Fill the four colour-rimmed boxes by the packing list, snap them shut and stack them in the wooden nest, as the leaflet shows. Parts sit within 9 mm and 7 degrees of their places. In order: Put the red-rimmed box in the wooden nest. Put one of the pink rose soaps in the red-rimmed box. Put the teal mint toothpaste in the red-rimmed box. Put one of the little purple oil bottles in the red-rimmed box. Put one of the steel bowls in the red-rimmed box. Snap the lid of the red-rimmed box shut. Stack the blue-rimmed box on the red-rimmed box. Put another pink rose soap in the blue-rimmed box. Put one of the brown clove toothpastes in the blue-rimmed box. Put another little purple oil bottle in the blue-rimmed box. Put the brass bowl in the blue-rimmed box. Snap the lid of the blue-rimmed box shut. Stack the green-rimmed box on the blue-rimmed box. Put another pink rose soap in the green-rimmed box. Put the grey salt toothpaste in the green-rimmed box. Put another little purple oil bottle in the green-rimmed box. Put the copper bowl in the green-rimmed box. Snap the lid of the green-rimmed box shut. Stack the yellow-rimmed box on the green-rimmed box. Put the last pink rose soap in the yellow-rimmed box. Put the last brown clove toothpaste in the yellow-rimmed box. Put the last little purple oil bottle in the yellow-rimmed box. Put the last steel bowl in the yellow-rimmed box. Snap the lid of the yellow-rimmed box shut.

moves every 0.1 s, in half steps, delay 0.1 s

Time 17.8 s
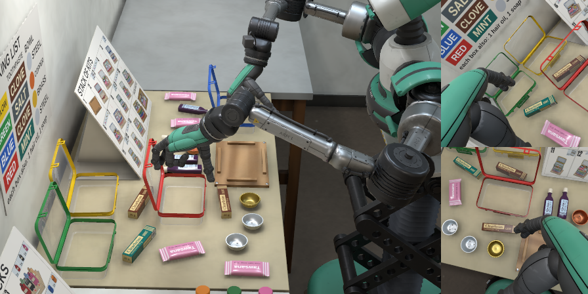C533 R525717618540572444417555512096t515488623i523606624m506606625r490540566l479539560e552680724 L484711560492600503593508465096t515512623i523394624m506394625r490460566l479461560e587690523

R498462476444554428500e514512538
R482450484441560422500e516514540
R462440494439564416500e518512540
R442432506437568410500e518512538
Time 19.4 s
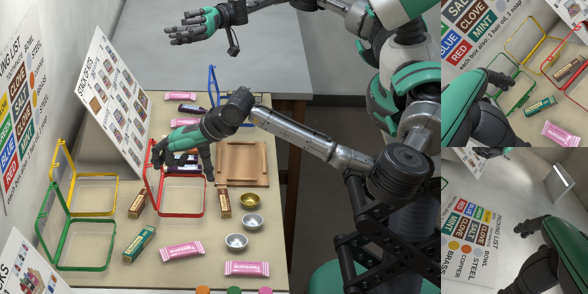C533 R473676653403514480515471405096t515488623i523606624m506606625r490540566l479539560e568682751 L484711560492600503593508465096t515512623i523394624m506394625r490460566l479461560e587690523

R498532572445536422500
R506542570452534424500
R512542572458534430500
R515544578466534434500
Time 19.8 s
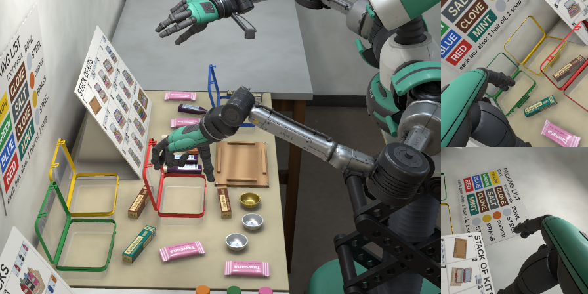C533 R472685669423563489464442427096t515488623i523606624m506606625r490540566l479539560e573682755 L484711560492600503593508465096t515512623i523394624m506394625r490460566l479461560e587690523

R517544586474532440500
R517544598482530446500
R517546612490528450500
R517546626498526456500
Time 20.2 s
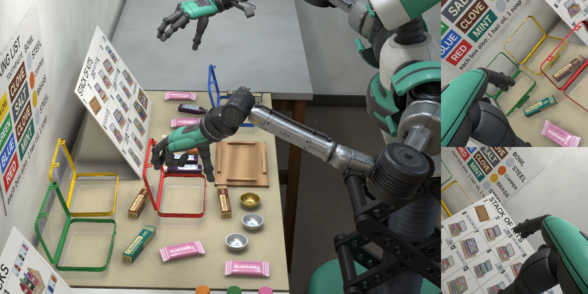C533 R476696688455588488425455452096t515488623i523606624m506606625r490540566l479539560e579682760 L484711560492600503593508465096t515512623i523394624m506394625r490460566l479461560e587690523

R521544632504520462500
R523540626506514468500
R523532606506508474500
R521524582506504480500
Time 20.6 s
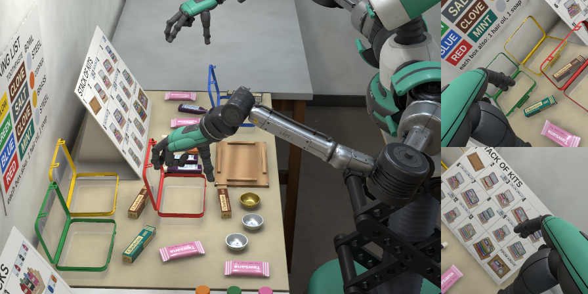C533 R482707718483598494408482465096t515488623i523606624m506606625r490540566l479539560e588685765 L484711560492600503593508465096t515512623i523394624m506394625r490460566l479461560e587690523

R516516558506502486500
R510510538504502492500
R506504518
hold
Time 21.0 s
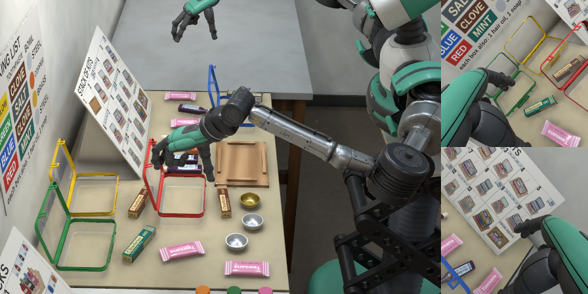C533 R485711729491600497406491466096t515488623i523606624m506606625r490540566l479539560e589685766 L484711560492600503593508465096t515512623i523394624m506394625r490460566l479461560e587689523

R500500500
hold
hold
L502504506500498502500t500499500i500503501m500501500
L504510512500496504500t500493502i500506502m500504501r500500499l500500499
